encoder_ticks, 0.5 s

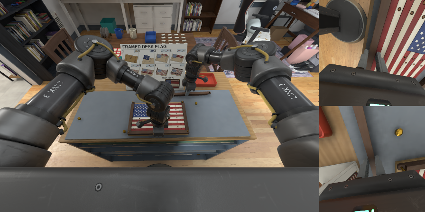R joints 87 11 -116 56 -66 12 46, 635 -187 39, 0 0 -100, -100 -5 0, 19. L joints 89 -5 -113 114 -70 -9 118, 350 5 55, 0 1 -100, 100 2 0, 23. Torso joints 795. Base. Head 0 56. Camera 121 0 639, 56 0 -83, 0 -100 0
3042,2170,725,2690,1297,2188,2571,19,3066,1991,767,3341,1255,1943,3392,23,795,0,0,2048,2048,2687

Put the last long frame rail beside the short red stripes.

3056,2176,734,2708,1285,2186,2579,0,3079,2002,778,3357,1251,1957,3397,26,795,0,0,2048,2048,2686
